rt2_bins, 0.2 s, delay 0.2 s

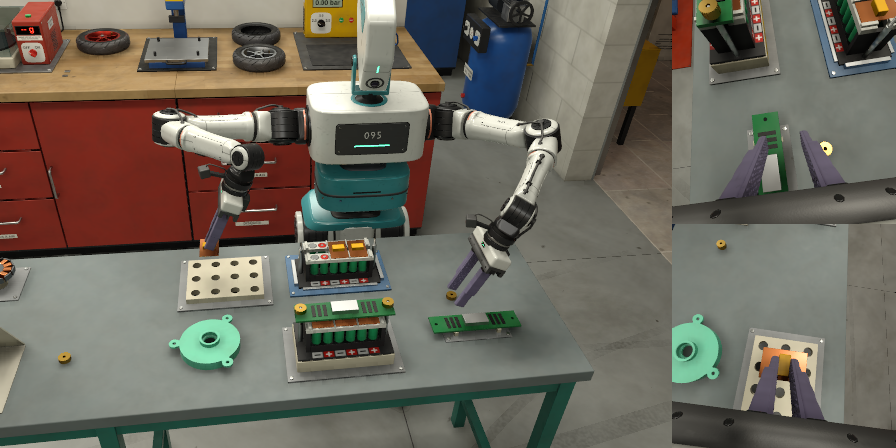R 360 -443 144, 1 -40 -92, -100 -1 0, 17. L 549 152 87, -1 -40 -92, -100 0 1, 50. Base. Camera 1621 -345 1094, -80 14 -58, 14 99 4

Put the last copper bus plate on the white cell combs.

0 127 166 131 128 128 128 236 135 138 126 128 128 128 156 128 128 128
